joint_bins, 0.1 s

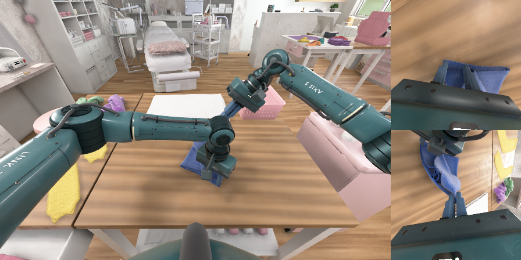R joints 76 34 -62 79 -80 84 -136, 544 -98 976, 0 56 -83, 1 83 56, 5. L joints 83 4 -98 87 83 -82 47, 410 -58 819, 1 1 -100, 60 80 1, 36. Torso joints 341. Base. Head 0 40. Camera 114 0 1279, 77 0 -64, 0 -100 0

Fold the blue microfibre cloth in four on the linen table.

128 128 128 128 128 128 128 0 128 128 128 128 128 128 128 84 128 128 128 128 128 128
